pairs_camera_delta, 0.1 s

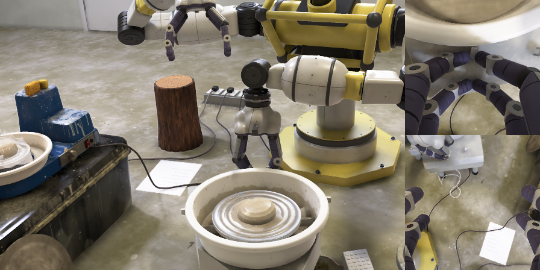R -13 -302 1854, 7 99 -11, -100 7 4, 180, tips 29 -103 234, 29 102 235, -29 102 235, -29 -102 235. L 184 133 1689, 5 96 27, -98 -1 20, 7, tips 30 16 235, 29 -17 235, -29 -11 233, -29 11 234. Camera 1189, -8 -90 -44

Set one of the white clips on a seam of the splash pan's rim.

R: position x=+0 y=+0 z=+0 rotation rx=+0.1 ry=+0.0 rz=+0.0 grip=+1 thumb thumb_x=+0 thumb_y=+0 thumb_z=+1 index index_x=+0 index_y=+0 index_z=+0 middle middle_x=+0 middle_y=+0 middle_z=+0 ring ring_x=+0 ring_y=+0 ring_z=+0 | L: position x=+19 y=-5 z=+7 rotation rx=+1.2 ry=+5.8 rz=+2.7 grip=-7 thumb thumb_x=+0 thumb_y=-6 thumb_z=-3 index index_x=+0 index_y=+10 index_z=-3 middle middle_x=+0 middle_y=+6 middle_z=-2 ring ring_x=+0 ring_y=-6 ring_z=-2
